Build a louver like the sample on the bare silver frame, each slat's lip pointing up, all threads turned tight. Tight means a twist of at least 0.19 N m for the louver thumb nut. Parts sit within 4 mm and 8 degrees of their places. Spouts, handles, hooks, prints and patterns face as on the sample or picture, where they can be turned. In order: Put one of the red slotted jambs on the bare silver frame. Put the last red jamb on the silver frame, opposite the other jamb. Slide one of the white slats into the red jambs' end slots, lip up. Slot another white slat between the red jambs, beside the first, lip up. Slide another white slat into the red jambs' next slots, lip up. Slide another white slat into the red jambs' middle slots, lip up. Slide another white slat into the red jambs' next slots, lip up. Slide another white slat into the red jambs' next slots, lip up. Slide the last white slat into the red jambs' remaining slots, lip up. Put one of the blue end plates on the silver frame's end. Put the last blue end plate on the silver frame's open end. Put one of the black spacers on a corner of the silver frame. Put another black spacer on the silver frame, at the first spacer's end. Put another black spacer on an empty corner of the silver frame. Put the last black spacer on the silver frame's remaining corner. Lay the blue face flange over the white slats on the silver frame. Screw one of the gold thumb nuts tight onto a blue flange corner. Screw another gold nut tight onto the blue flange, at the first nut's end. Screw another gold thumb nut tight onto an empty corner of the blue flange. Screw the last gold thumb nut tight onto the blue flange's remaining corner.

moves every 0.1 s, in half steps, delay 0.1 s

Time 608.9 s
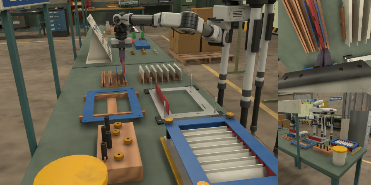C521 R475590604499600500599501513002e560535570

R594500425
R594500425
R594500425
R595500426
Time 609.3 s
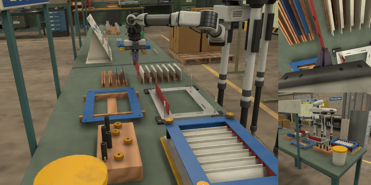C521 R494590589499600500599501513002e580534558

R595498428
R593500427
R591498426
R593500427
